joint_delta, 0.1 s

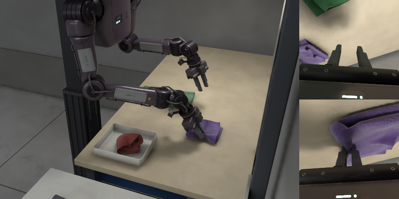R joints 6 6 -29 79 -2 -50 34, 540 -52 826, 50 16 -85, -2 98 17, 10. L joints -11 8 -4 111 -15 -76 -5, 469 214 923, 39 2 -92, 41 89 19, 36. Torso joints 873. Base. Camera 796 -1301 1737, -33 80 -50, 93 38 0

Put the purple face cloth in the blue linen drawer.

R502499500497500496500496 L501500499500500499500500 B500500500
